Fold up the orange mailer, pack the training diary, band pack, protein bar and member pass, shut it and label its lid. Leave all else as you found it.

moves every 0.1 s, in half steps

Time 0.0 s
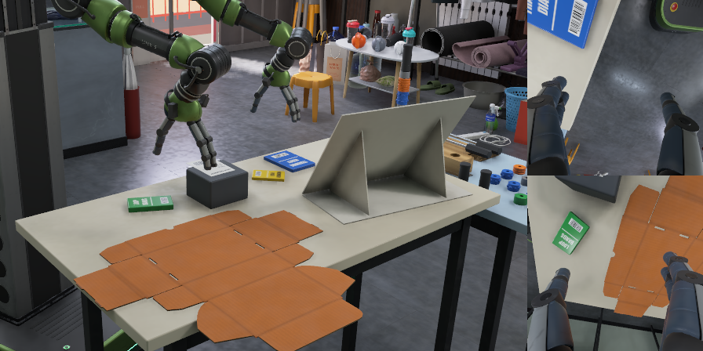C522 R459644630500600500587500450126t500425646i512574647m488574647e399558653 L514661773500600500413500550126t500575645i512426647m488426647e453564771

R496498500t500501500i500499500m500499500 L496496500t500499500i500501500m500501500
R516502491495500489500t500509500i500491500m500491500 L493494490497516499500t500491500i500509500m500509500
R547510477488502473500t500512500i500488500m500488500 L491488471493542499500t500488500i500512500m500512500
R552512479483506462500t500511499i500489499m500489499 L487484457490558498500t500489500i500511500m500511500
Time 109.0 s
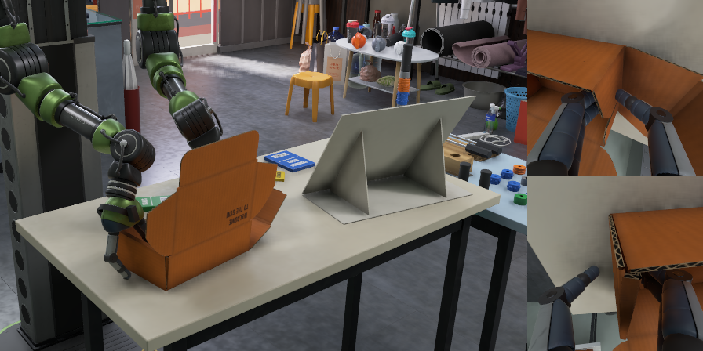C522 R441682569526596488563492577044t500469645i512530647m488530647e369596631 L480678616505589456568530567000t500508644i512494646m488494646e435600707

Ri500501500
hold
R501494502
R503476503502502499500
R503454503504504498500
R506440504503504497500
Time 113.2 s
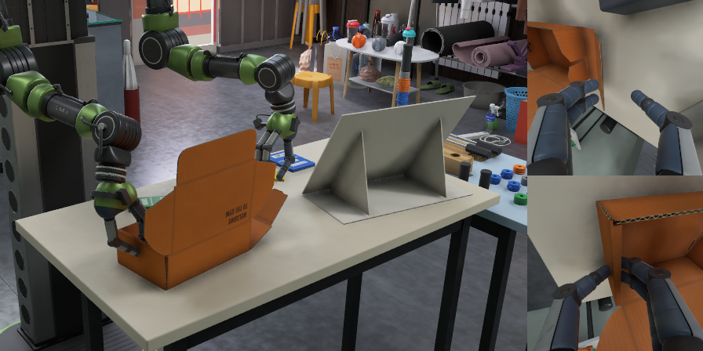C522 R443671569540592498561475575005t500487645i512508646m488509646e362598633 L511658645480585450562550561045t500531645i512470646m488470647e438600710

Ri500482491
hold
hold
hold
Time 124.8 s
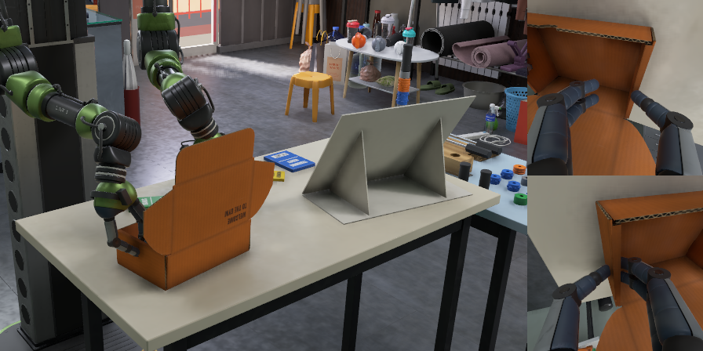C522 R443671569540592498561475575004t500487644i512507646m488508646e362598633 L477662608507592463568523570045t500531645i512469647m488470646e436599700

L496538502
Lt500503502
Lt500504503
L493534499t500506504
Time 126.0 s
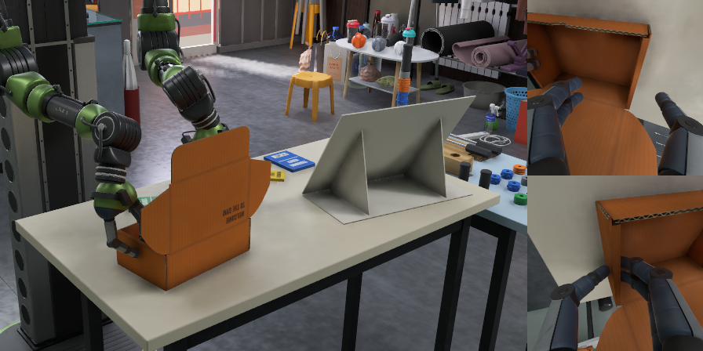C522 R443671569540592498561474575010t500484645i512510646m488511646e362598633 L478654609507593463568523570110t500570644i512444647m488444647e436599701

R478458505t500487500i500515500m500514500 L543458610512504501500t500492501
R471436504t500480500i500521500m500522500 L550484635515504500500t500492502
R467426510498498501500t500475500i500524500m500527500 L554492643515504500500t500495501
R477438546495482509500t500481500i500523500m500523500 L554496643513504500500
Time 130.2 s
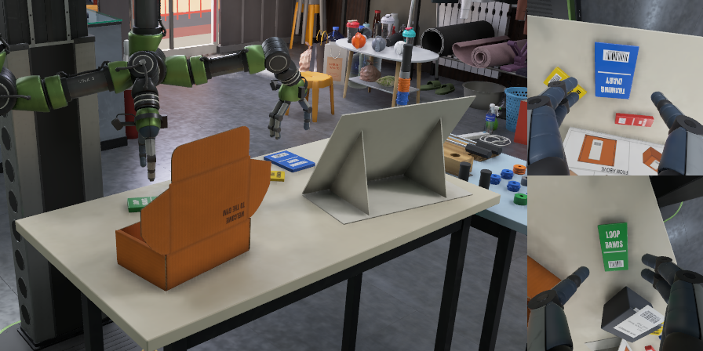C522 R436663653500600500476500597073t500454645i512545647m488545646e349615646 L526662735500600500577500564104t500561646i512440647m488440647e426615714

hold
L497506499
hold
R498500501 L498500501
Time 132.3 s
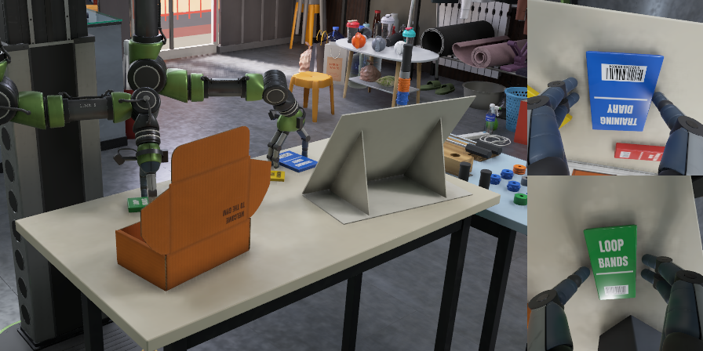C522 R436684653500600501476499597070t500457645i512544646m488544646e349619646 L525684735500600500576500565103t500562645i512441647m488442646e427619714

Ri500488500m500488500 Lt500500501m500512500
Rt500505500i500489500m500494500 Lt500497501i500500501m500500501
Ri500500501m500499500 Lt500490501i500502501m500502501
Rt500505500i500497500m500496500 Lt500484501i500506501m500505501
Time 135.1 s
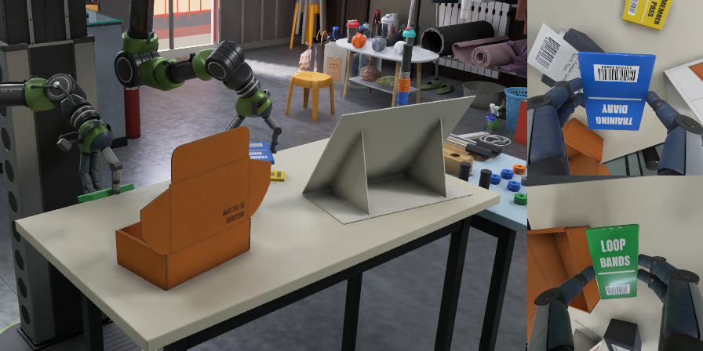C522 R418658610524593472430537562055t500465645i512537647m488537647e308611652 L497654668501600501600499504085t500552646i512449647m488450647e419618727

L434500350496536502500
L434500350498536501500
L434504350498536501500
L434504350499536503500
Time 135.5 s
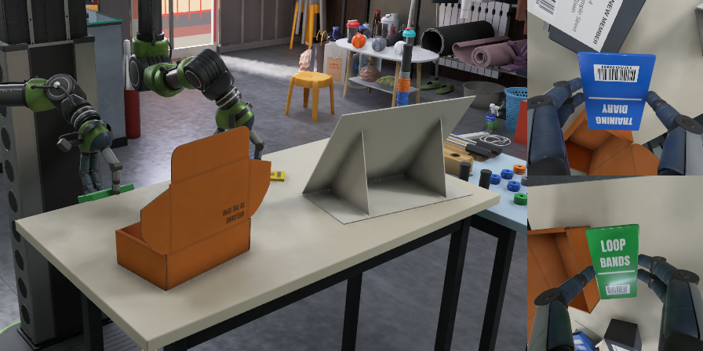C522 R418658610524593472430537562055t500465645i512537647m488537647e308611652 L487654643501600501598499483085t500552646i512449647m488450647e428619721

L435506352499536503500
L435506352499536503500
L435508352498538501500
L434510350498540501500
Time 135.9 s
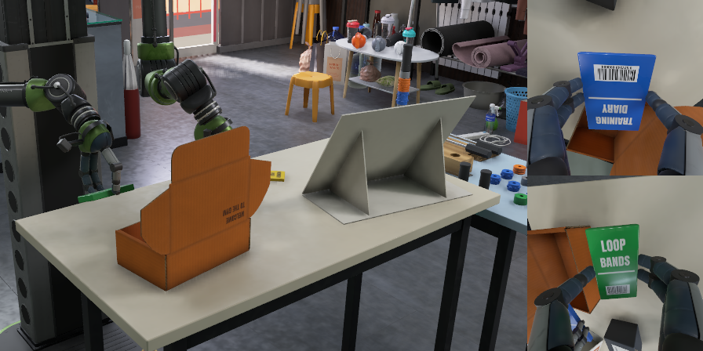C522 R418658610524593472430537562055t500465645i512537647m488537647e308611652 L476656617501600501592500462085t500552646i512449647m488450647e434619706

L435510352498542501500
L434510354498548501500
L440510367498552501500
L458506407496540502500
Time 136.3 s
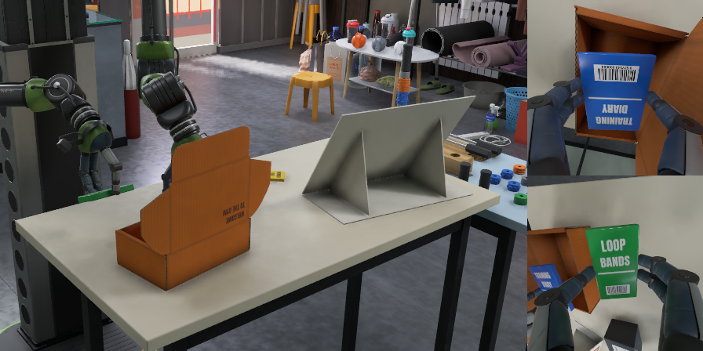C522 R418658610524593472430537562055t500465645i512537647m488537647e308611652 L466658593501600502578500438085t500552646i512449647m488450647e436615689

L478502453
hold
hold
hold
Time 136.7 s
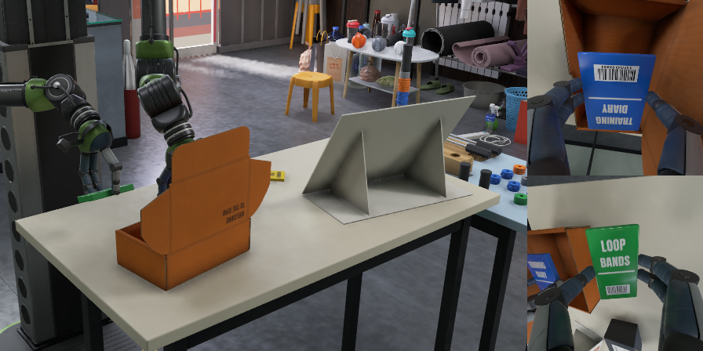C522 R418658610524593472430537562055t500465645i512537647m488537647e308611652 L464658589500600500575500433085t500552646i512449647m488450647e436614685

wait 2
L501500502
hold
R502498504 L502500504
L502498504
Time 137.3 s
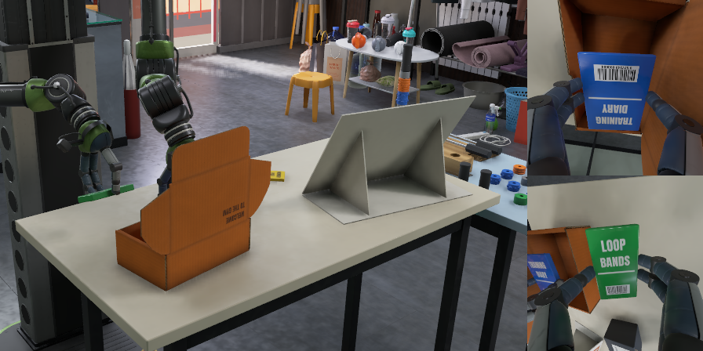C522 R418658610524593472430537562055t500465645i512537647m488537647e308611652 L464658589500600500575500433085t500552646i512449647m488450647e436614685

hold
R499500503
hold
L501520502
L502556504
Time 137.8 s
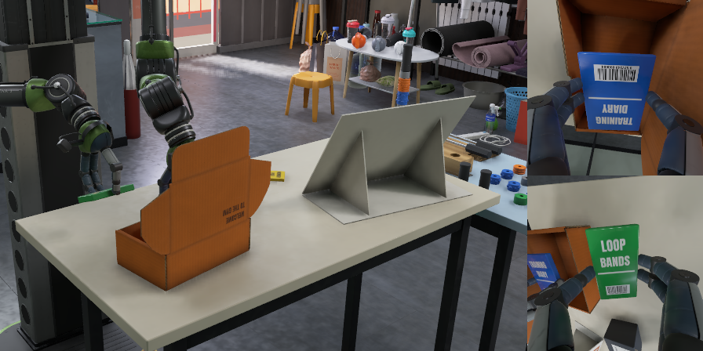C522 R418658610524593472430537562055t500465645i512537647m488537647e308611651 L465660589500600500575500433085t500552646i512449647m488450647e436614686

L502592504
L500608504
L499598503
L499578503
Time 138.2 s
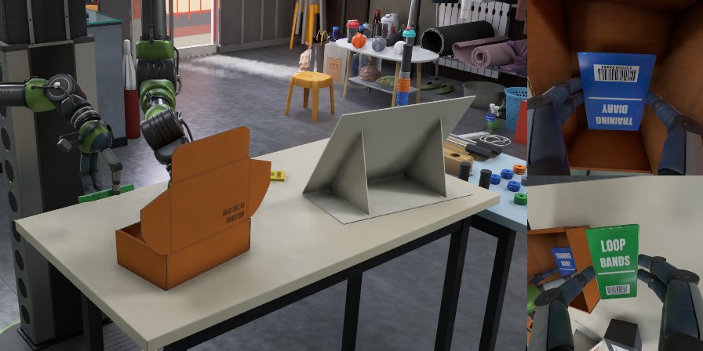C522 R418658610524593472430537562055t500465645i512537647m488537647e308611651 L465677590500600501575500433085t500552646i512449647m488450647e436614686

L499552503
L499532503
L501516502
L501506502
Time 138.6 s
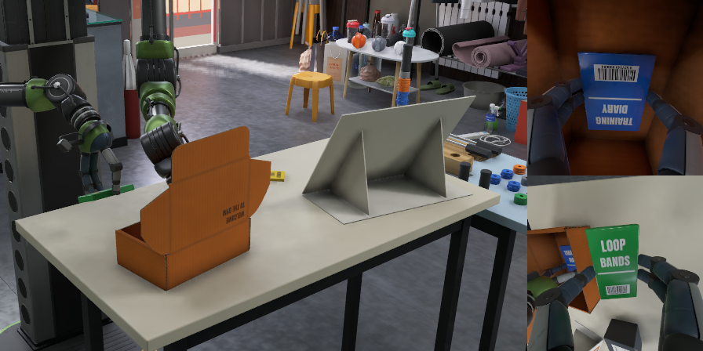C522 R418658610524593472430537562055t500465645i512537647m488537647e308611651 L465683590500600500575500433085t500552646i512449647m488450647e437614686

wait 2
Lt500493500i500506500m500505500
Lt500499500i500500501m500500501
Lt500501500i500498500m500498500
Lt500503500i500497500m500497500
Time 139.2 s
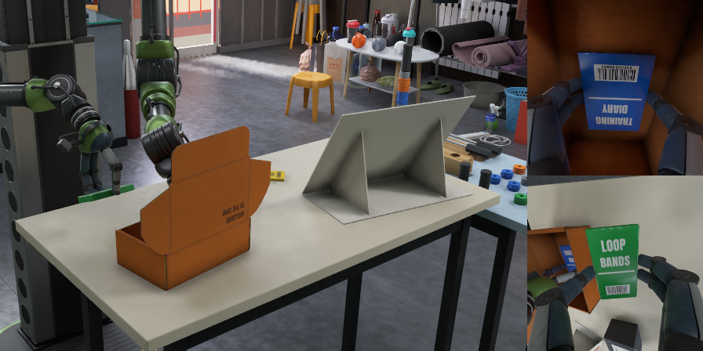C522 R418658610524593472430537562055t500465645i512537647m488537647e308611651 L465683589500600500575500433089t500553646i512447647m488449647e437614685

Lt500504500i500496500m500496500
Lt500505500i500495500m500494500
Lt500503500i500495500m500493500
Li500498500m500493500
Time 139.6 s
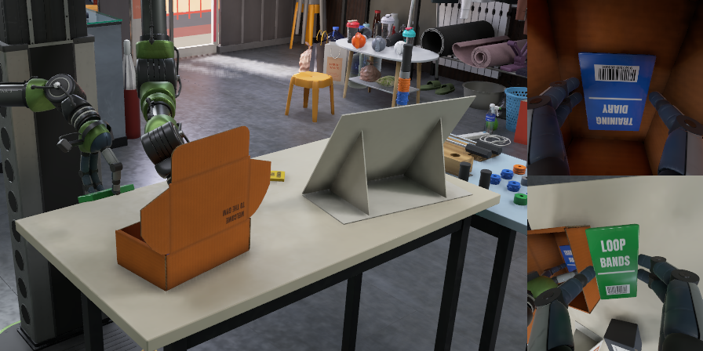C522 R418658610524593472430537562055t500465645i512537647m488537647e308611651 L465683590500600500575500433098t500558646i512442647m488444647e437614685

Lm500495499
Lm500496499
L499490503m500498499
L499472503t500501500m500501500
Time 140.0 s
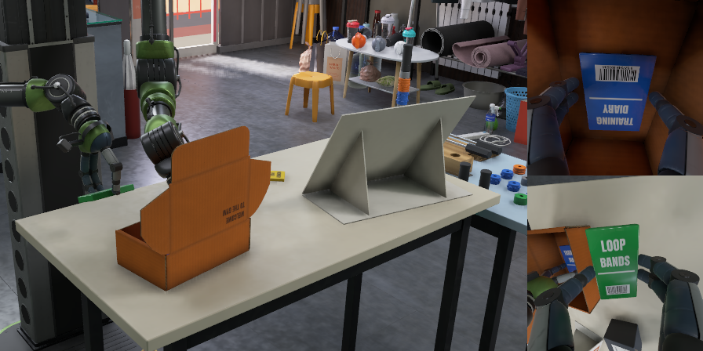C522 R418658610524593472430537562055t500465645i512537647m488537647e308611651 L465682590500600500575500433100t500558646i512442647m488440646e437614686

L498442501m500503501
L500412500
L500392500m500502500
L501384502
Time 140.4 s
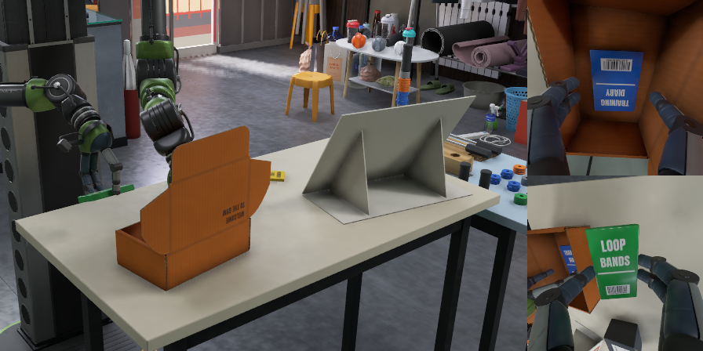C522 R418658610524593472430537562055t500465645i512537647m488537647e308611651 L465668590500600500575500433099t500559646i512442647m488443647e436615687

L499390522502486499500
L497402561503458497500
L505424599503434497500
L528446625503418497500
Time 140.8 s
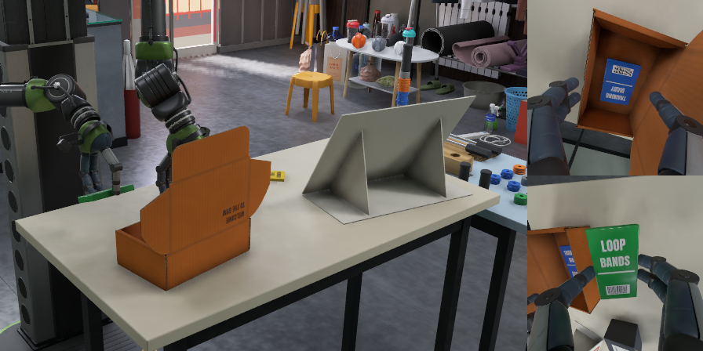C522 R418658610524593472430537562055t500465645i512537647m488537647e308611651 L465652600501600500589499454099t500559646i512442647m488443647e435616690

R523498492504500505500 L555468635502416495500
R568498471512500512500 L574484638502416495500
R609498450521500517500 L586494637502420495500
R633496440524500520500 L594500633502422495500
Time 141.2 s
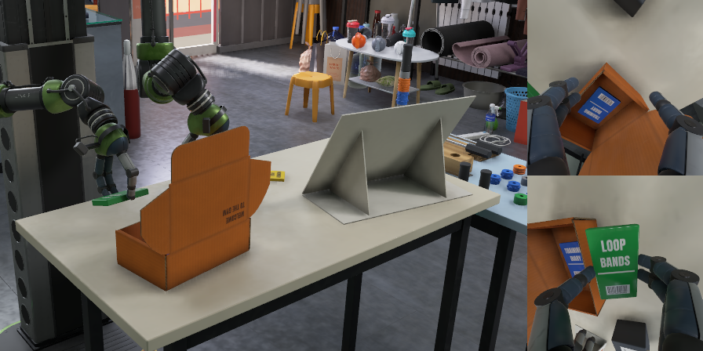C522 R430658605518596479428527564055t500465645i512537647m488537647e321616651 L477649623503600501600497500099t500559646i512442647m488443647e435618701

R638496437524498518500 L599506631502424495500
R637494438521498517500t500512498i500489498m500488497 L598508629504426494500
R635496439522500519500 L599510626501426493500
R633494440524500520500 L599512626501428493500
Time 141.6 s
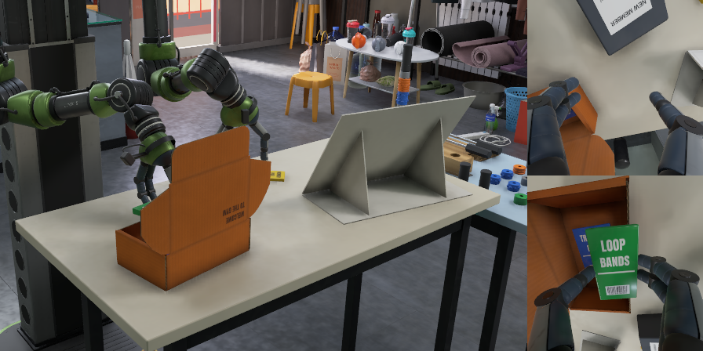C522 R454659595506600493426509566055t500465645i512537646m488536646e353619642 L494650645505600503590494543099t500559646i512442647m488443647e435619708

R608494449521500517500 L601516625500428491500
R566494470513500509500 L603518625500428491500
L605520624500428491500
L604520622500430491500
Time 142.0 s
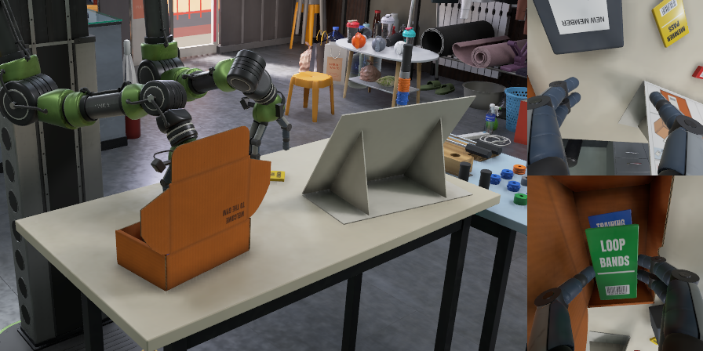C522 R465658590500600501425499567055t500465645i512537646m488536646e373615634 L512653665507600505565492576099t500559646i512442647m488443647e436619709

L604522622500430491500
L605524619498430490500
L607528619498428490500
L608528618498426490500
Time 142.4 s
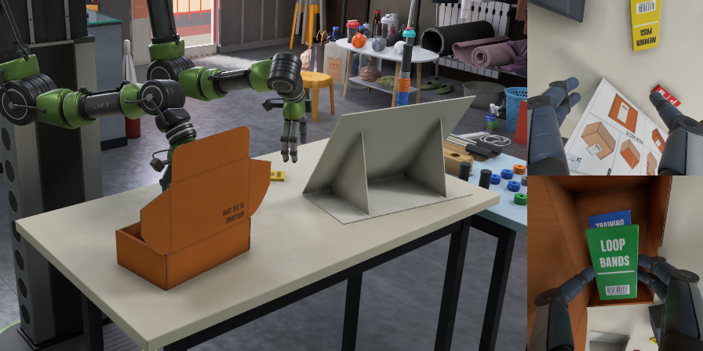C522 R465658590500600500425500567055t500465645i512537646m488536646e372615634 L529657686509599506528491596099t500559646i512442647m488443647e444618707

L608530618498426490500
L608530616497424488500
L607534614497422488500
L605536610496418486500
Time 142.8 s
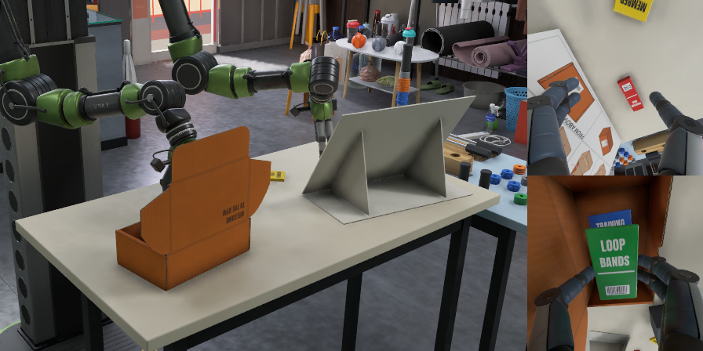C522 R465658590500600500425500567055t500465645i512537646m488536646e372615634 L548663705511599508483493598099t500559646i512442647m488443647e459615706

L595538602494416487500
R497498499 L578542585494416487500
L554534561495430489500
L526520534497458493500
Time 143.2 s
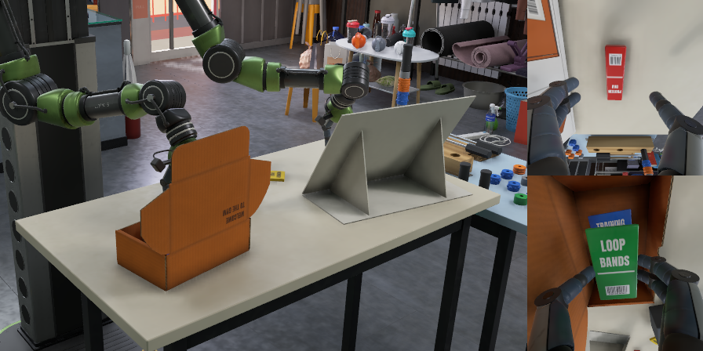C522 R465658590500600500425500567055t500465645i512537646m488536646e372615634 L561670719513599511441499580099t500559646i512442647m488443647e477607709

L508504514
hold
hold
hold
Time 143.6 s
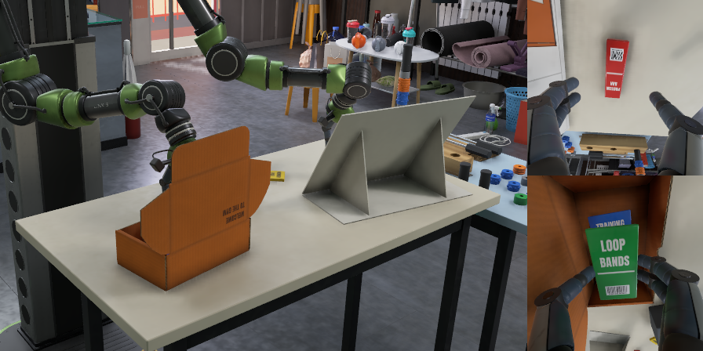C522 R465658590500600500426500567055t500465645i512537646m488536646e372615634 L562670720514598511438500578099t500559646i512442647m488443647e479606710

hold
hold
L496498500
hold
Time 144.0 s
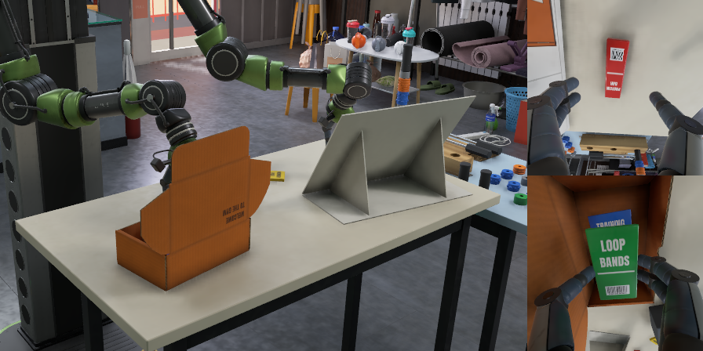C522 R465658590500600500425500567055t500465645i512537646m488536646e372615634 L562671720514598511438500578099t500559646i512442647m488443647e479606710

hold
L497496499
hold
hold
R498534501 L497512497500498500500t500492500i500507500m500508500
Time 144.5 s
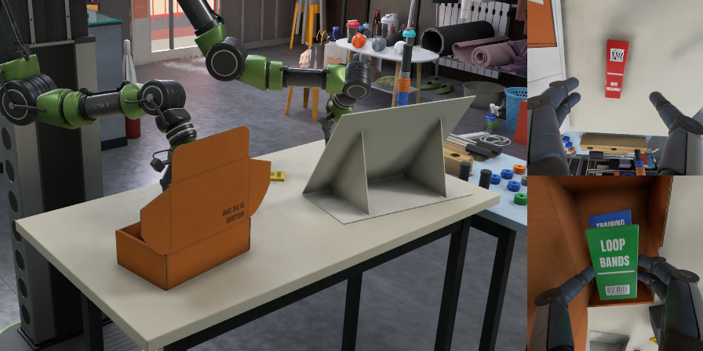C522 R465658590500600500425500567055t500465645i512537646m488536646e372615634 L562670720514598511438500578099t500558646i512442647m488443647e479606710

R498568501 L498528496t500489500i500511500m500512500
R496592502 L498550496500498500500t500489500i500511500m500512500
R498590501 L497560497t500489500i500511500m500512500
R498576501 L496554500t500489500i500511500m500512500
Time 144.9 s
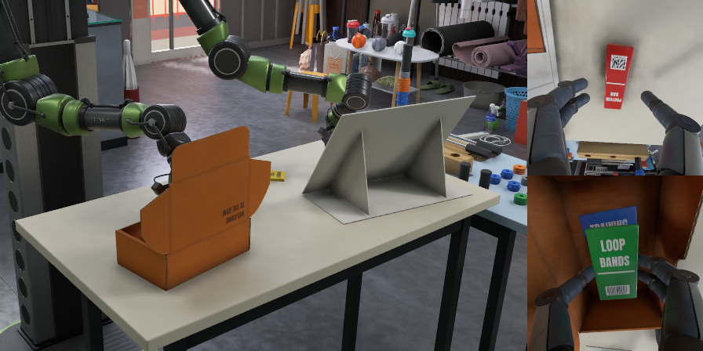C522 R465673590500600501426499567055t500465645i512537646m488536646e372615634 L562679719513599511437500578070t500544646i512456647m488458647e481605709

R498560501 L497538499t500489500i500511500m500512500
R496540502 L498522501t500495500i500510500m500505500
R496524500 L498512501t500495500i500505500m500504500
Lt500498500i500501500m500501500
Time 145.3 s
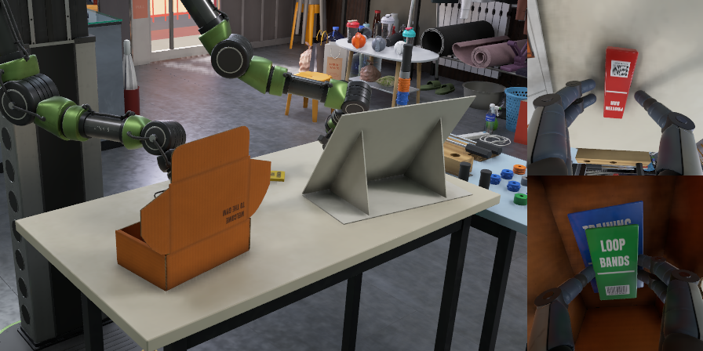C522 R465680590500600500425500567055t500465645i512537646m488536646e372615634 L562683719514598511437500578053t500536646i512465647m488466647e483604709

R497504499 Lt500494498i500504499m500505499
Lt500489498i500508499m500509499
Lt500486497i500512498m500511498
Lt500503501i500502501m500498501
